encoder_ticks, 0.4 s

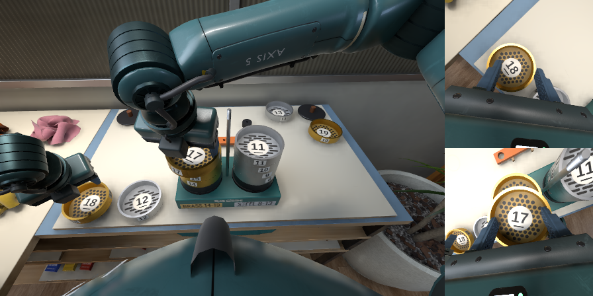R joints 111 4 -94 110 -90 91 116, 365 47 207, 37 -7 -93, -18 -98 0, 77. L joints 96 79 -109 141 -125 84 101, 359 325 89, 36 24 -90, 57 -82 1, 60. Torso joints 313. Base. Head -2 47. Camera 109 -2 481, 68 -2 -73, -3 -100 0
3316,2095,981,3299,1020,3078,3363,77,3137,2943,807,3648,622,3004,3199,60,313,0,0,2048,2025,2582

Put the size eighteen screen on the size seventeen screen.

3316,2097,982,3302,1018,3076,3362,81,3126,2965,801,3647,602,2997,3189,60,313,0,0,2048,2026,2582
